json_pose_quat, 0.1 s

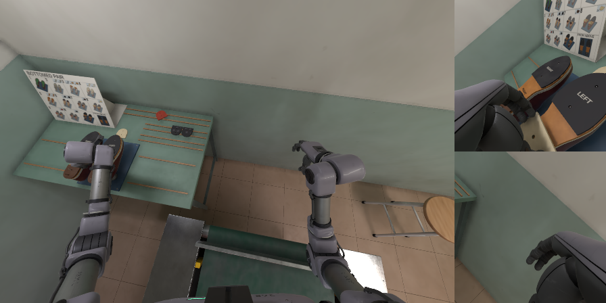R 428 -307 1055, 0 0 -100, 100 0 0, 71, tips 15 4 125, 24 89 125, 5 89 125, -11 40 66, -27 38 59. L 481 596 978, 0 1 -100, -26 -97 -1, 50, tips 14 -17 124, 24 -80 125, 5 -82 125, -12 -42 56, -28 -39 51. Base. Camera 218 -1 1652, 39 -1 -92, -4 -100 0
{"right": {"position": [0.428, -0.307, 1.055], "rotation": [0.003, -0.708, -0.707, 0.000], "gripper": 0.071, "thumb": [0.015, 0.004, 0.125], "index": [0.024, 0.089, 0.125], "middle": [0.005, 0.089, 0.125], "ring": [-0.011, 0.040, 0.066], "little": [-0.027, 0.038, 0.059]}, "left": {"position": [0.481, 0.596, 0.978], "rotation": [0.003, -0.992, 0.130, -0.001], "gripper": 0.050, "thumb": [0.014, -0.017, 0.124], "index": [0.024, -0.080, 0.125], "middle": [0.005, -0.082, 0.125], "ring": [-0.012, -0.042, 0.056], "little": [-0.028, -0.039, 0.051]}, "base": [0.000, 0.000, 0.000]}

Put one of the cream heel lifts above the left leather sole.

{"right": {"position": [0.430, -0.310, 1.057], "rotation": [0.001, -0.708, -0.707, -0.001], "thumb": [0.015, 0.003, 0.125], "index": [0.025, 0.089, 0.125], "middle": [0.005, 0.090, 0.125]}, "left": {"position": [0.483, 0.593, 0.978], "gripper": 0.035, "thumb": [0.017, -0.034, 0.122], "index": [0.023, -0.073, 0.124], "middle": [0.005, -0.073, 0.123], "little": [-0.027, -0.040, 0.051]}, "base": [-0.018, 0.022, 0.044]}
